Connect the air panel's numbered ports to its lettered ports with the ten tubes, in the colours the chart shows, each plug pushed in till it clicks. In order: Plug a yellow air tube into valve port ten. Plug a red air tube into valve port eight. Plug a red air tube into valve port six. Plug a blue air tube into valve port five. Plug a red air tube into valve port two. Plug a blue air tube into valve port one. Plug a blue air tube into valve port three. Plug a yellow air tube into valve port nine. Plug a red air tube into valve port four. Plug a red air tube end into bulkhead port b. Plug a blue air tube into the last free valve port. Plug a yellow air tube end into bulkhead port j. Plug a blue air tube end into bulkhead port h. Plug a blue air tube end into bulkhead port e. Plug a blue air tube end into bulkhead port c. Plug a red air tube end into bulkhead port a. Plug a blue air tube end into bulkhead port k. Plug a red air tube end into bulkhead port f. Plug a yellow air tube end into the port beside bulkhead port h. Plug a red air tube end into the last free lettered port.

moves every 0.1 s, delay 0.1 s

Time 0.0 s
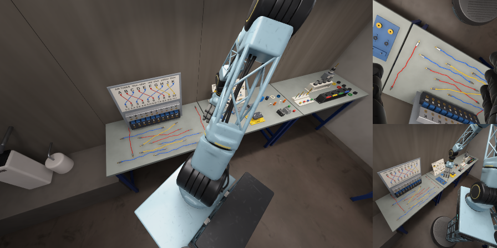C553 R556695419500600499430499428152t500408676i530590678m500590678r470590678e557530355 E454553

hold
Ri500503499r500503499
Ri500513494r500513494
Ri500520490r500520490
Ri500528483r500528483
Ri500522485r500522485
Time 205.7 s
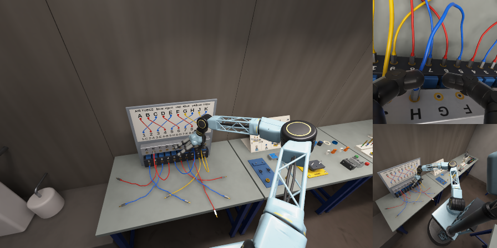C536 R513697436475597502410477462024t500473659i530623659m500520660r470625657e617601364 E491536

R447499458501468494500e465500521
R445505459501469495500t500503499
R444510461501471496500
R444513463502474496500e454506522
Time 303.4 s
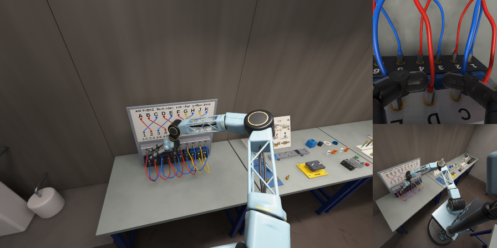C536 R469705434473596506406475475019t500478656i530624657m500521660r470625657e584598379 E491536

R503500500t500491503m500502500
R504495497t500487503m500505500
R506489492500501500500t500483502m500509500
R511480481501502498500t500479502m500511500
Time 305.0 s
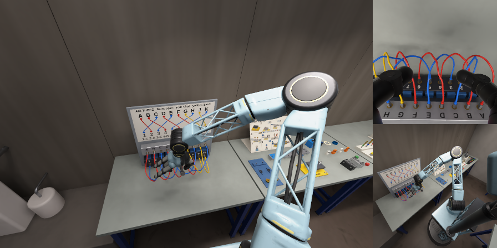C536 R492678382495598520402499480064t500455670i530624657m500543672r470625657e590548346 E491536

hold
hold
hold
hold
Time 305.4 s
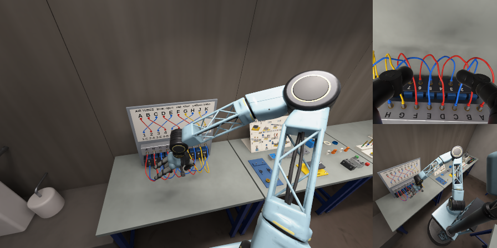C536 R493677381496598520402500479064t500455670i530624657m500543672r470625657e590547345 E491536

hold
hold
hold
hold
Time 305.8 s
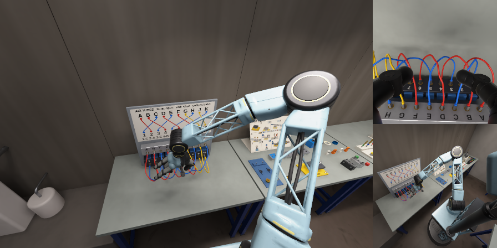C536 R493678381496598520402500479064t500455670i530624657m500543672r470625657e590547345 E491536

hold
hold
hold
hold
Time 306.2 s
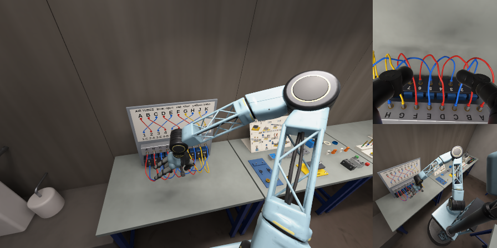C536 R493678381496598520402500479064t500455670i530624657m500543672r470625657e590547345 E491536

done
